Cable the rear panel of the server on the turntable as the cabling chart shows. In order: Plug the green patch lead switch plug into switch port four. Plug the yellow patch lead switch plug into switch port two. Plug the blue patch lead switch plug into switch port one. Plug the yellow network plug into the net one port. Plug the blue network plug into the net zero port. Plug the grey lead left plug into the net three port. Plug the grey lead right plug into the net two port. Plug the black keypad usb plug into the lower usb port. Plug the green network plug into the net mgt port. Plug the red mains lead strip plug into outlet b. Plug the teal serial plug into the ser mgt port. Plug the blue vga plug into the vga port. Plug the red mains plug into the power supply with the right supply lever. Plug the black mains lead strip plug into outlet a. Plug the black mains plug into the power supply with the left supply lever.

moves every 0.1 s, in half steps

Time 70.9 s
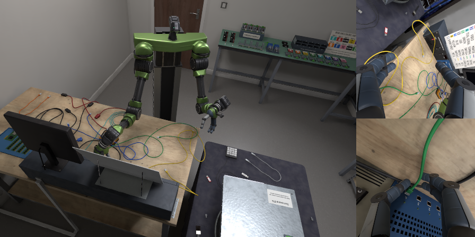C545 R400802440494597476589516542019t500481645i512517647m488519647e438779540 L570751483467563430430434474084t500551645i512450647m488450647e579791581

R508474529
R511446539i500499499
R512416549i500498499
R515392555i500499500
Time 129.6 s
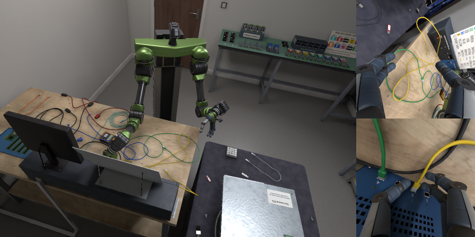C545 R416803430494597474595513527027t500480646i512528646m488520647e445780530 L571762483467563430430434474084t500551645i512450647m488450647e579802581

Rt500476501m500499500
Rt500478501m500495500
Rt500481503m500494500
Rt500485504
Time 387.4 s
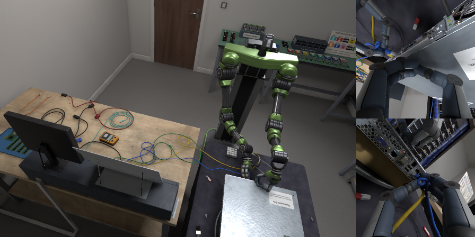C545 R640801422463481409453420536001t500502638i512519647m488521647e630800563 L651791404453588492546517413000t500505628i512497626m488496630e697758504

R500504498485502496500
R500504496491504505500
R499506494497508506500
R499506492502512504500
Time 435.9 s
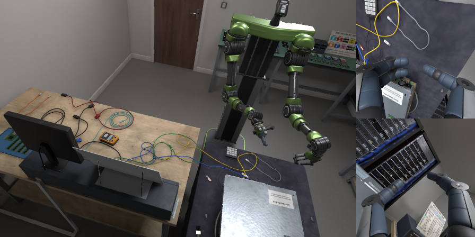C545 R645719440479457412462420547063t500464646i512532647m488557647e627751578 L725775439468594511594532493024t500521629i512480630m488480630e724730518

L633592578510442481500
L633592580509444479500
L633590584507444477500
L632588587507444477500
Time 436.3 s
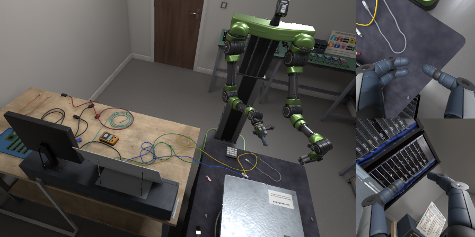C545 R645719440479457412462420547063t500464646i512532647m488557646e627751578 L746790451476597507595522524024t500521629i512480630m488480630e731738528

L630584591505446475500
L630582593505446475500
L629578597503448473500
L627576601503448473500
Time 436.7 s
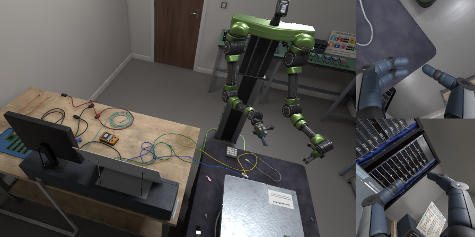C545 R645718440479457412462420547063t500464646i512532647m488557646e627751578 L767803465487599504585509551024t500521629i512480630m488480630e736744537

L626574605503450471500
L620570606502450469500
L600556592503460473500
L575542571502472482500
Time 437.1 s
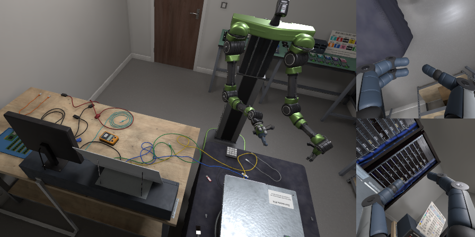C545 R645718440479457412462420547063t500464646i512532647m488557646e627751578 L786814480500600503570497571024t500521629i512480630m488480630e740748545

L546524545
hold
hold
L500498504500500498500
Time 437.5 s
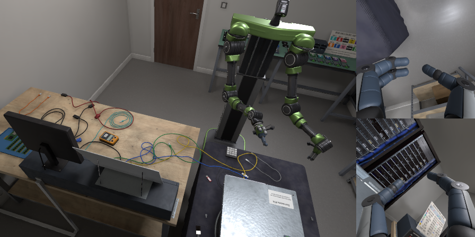C545 R645719440479457412462420547063t500464646i512532647m488557646e627751578 L790816484503600504567495574024t500521629i512480630m488480630e741749547

hold
hold
hold
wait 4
B500498500
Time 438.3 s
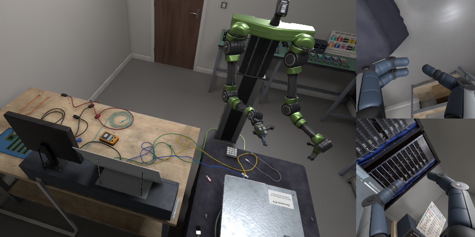C545 R645719440479457412462420547063t500464646i512532647m488557647e627751578 L790816484503600504567495574024t500521629i512480630m488480630e741749548

B501492500
B503483500
B505473500
B506464500
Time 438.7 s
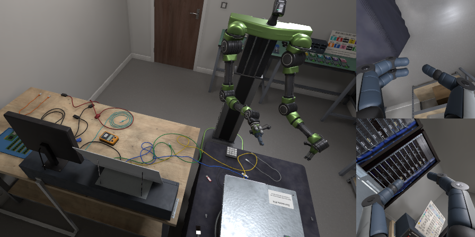C545 R637718441479457412462420547063t500464646i512532647m488557646e620751579 L782817485503600504567495574024t500521629i512480630m488480630e734749548

L492494503 B507456500
B508450501
B509444501
B510439500
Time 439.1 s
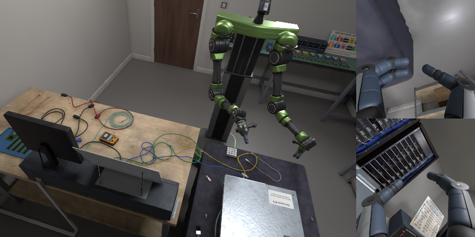C545 R614718443479457412462421547063t500464646i512532647m488557646e599751580 L759816487503600504567495574024t500521629i512480630m488480630e713749550

B511435500
B511432500
B511431501
B511430501
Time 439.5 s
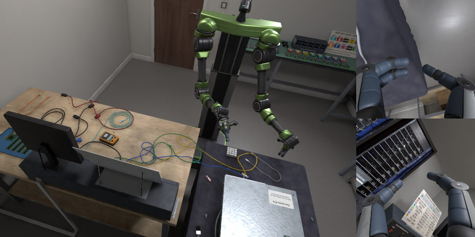C545 R584719445479458412462421547063t500464646i512532647m488557646e570751583 L730816490504600504567495574024t500521629i512480630m488480630e684749553

B511431500
B511434500
B511438500
B510442500
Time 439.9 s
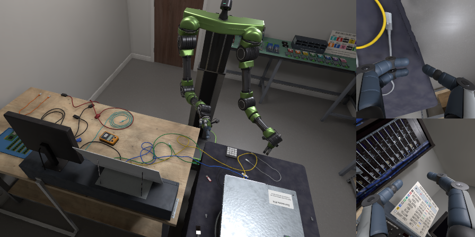C545 R556718447480457412462421547063t500464646i512532647m488557646e541751585 L701816492504600504567495574024t500521629i512480630m488480630e656749555

B508448500
B507455501
R502496504500502500500 B506462501
B505470500
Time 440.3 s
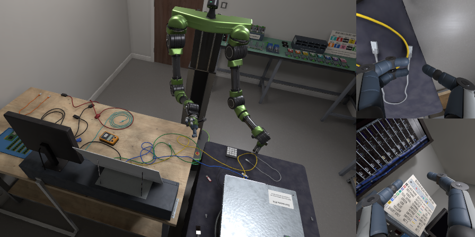C545 R537718449479457412462421547063t500464646i512532647m488557646e521751586 L683816494504600504567495574024t500521629i512480630m488480630e636749557

R504498501 B504479500
R504500501500500500500 B502489500
hold
hold
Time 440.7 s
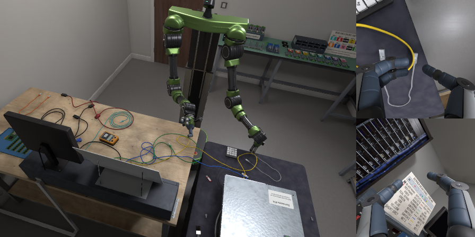C545 R533719449479458412462421547063t500464646i512532647m488557646e515751587 L678816494504600504567495574024t500521629i512480630m488480630e630749557

hold
hold
R494498503
hold
